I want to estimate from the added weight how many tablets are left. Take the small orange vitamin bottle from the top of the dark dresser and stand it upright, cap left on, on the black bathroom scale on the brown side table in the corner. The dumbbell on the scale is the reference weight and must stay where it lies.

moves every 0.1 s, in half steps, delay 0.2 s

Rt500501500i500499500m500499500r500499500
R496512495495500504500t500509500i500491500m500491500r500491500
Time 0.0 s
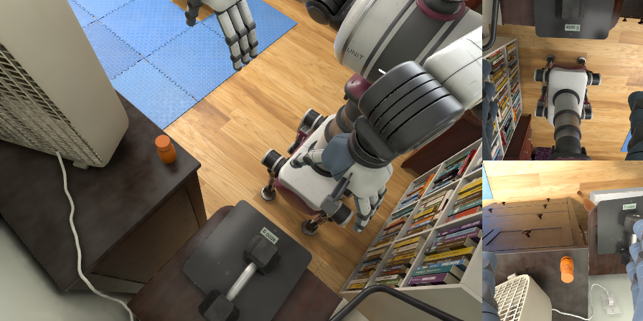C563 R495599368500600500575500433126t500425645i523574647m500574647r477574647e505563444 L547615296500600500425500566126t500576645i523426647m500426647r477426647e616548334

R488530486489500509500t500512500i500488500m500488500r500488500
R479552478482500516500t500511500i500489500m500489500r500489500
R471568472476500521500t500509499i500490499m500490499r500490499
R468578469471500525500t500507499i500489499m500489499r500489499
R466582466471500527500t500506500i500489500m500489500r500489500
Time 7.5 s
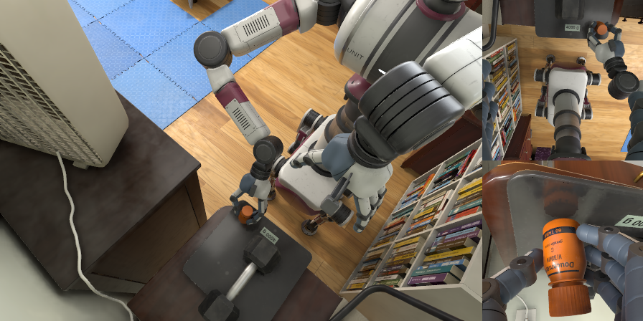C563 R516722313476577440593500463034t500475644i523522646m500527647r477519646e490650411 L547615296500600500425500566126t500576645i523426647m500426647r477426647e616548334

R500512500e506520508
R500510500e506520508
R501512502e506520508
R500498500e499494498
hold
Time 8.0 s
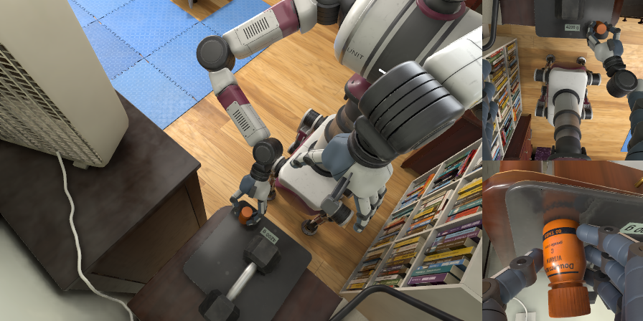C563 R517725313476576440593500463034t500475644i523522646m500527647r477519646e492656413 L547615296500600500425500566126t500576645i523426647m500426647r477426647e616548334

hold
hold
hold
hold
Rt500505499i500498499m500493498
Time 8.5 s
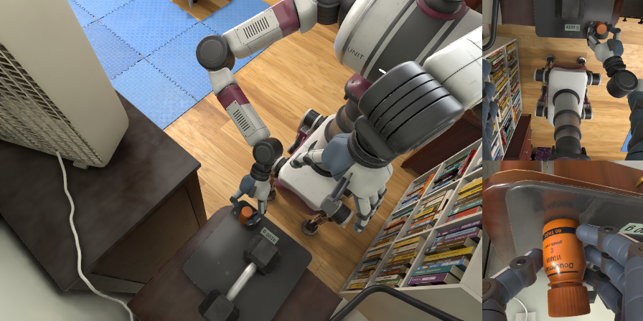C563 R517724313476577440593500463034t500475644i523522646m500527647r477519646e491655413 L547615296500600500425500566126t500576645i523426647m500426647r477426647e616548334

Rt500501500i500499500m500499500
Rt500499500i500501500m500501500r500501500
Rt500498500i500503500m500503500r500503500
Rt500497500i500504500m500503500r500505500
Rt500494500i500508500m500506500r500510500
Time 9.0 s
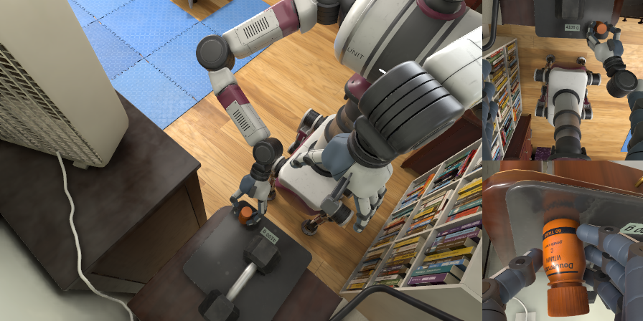C563 R517724313476577440593500463037t500474645i523522646m500528647r477519646e491655413 L547615296500600500425500566126t500576645i523426647m500426647r477426647e616548334

Rt500488500i500512501m500509500r500515501
Rt500490500m500507500
Ri500507500
Ri500504500r500504500
hold
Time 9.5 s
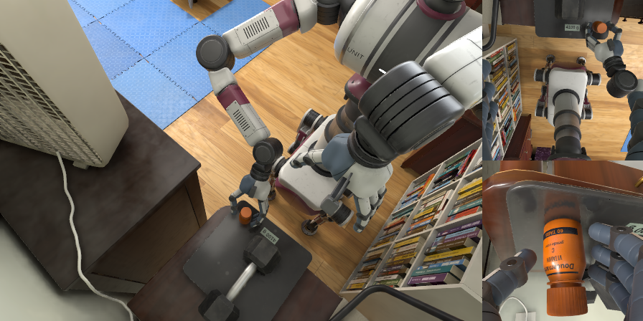C563 R517724313476577440593500463055t500464645i523534647m500537647r477534647e491655413 L547615296500600500425500566126t500576645i523426647m500426647r477426647e616548334

hold
R501496504
R503486513e499508517
R509472523e499516533
R517456538e498518544
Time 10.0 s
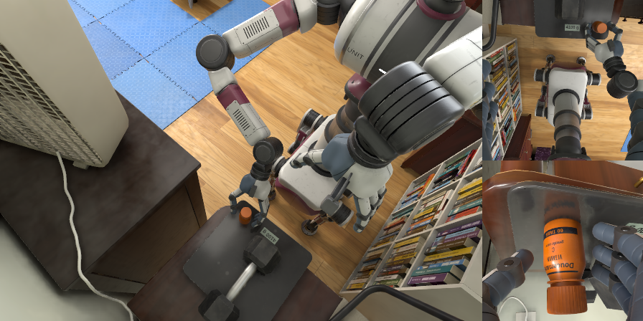C563 R517724314476577440593500463058t500462645i523537647m500537647r477536647e491655413 L547615296500600500425500566126t500576645i523426647m500426647r477426647e616548334

R519442550e492500546
R523430561
R526422565
R527424563
R524432559
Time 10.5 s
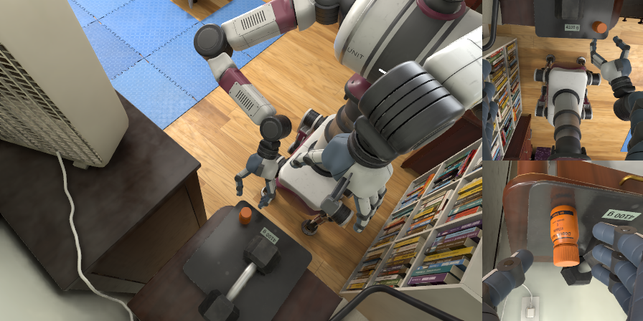C563 R522709327476576440593500463058t500462645i523537647m500537647r477537647e489655424 L547615296500600500425500566126t500576645i523426647m500426647r477426647e616548334

R519444547
R513462531
R507482515
hold
hold
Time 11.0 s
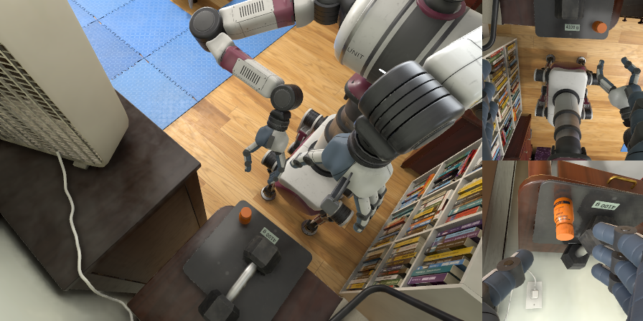C563 R527695339476576440593500463058t500462645i523537647m500537647r477537647e486648432 L547615296500600500425500566126t500576645i523426647m500426647r477426647e616548334

hold
R500500500
hold
hold
hold
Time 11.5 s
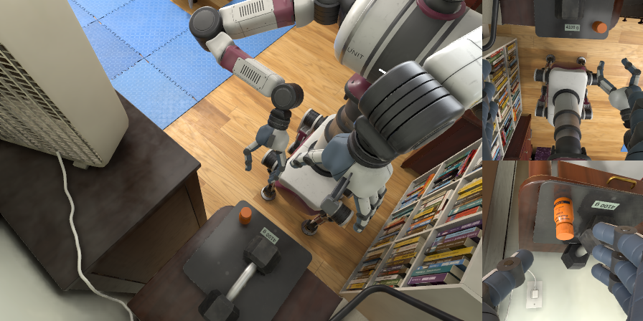C563 R527694339476577440593500463058t500462645i523537647m500537647r477537647e486648432 L547615296500600500425500566126t500576645i523426647m500426647r477426647e616548334

hold
hold
hold
hold
hold
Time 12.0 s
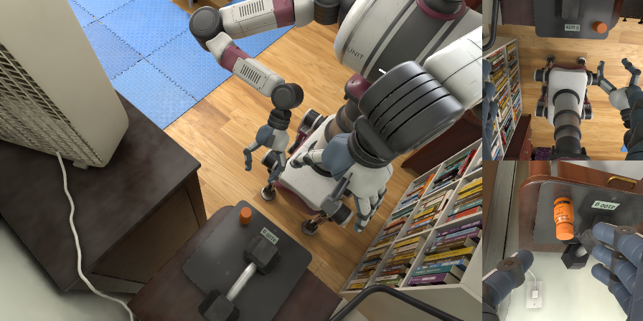C563 R527694339476577440593500463058t500462645i523537647m500537647r477537647e486648432 L547615296500600500425500566126t500576645i523426647m500426647r477426647e616548334

hold
hold
hold
hold
hold
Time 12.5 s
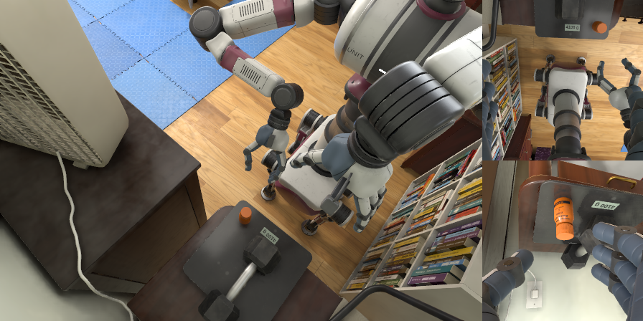C563 R527694339476577440593500463058t500462645i523537647m500537647r477537647e486648432 L547615296500600500425500566126t500576645i523426647m500426647r477426647e616548334

done
